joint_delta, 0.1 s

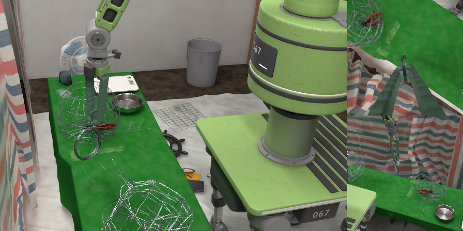R joints 21 81 73 -12 23 -51, 662 -252 272, 3 -10 -99, -66 75 -10, 0. Torso joints 8. Camera 853 1121 1111, -28 -81 -51, -95 29 6

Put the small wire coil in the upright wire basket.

R526481502505512560500
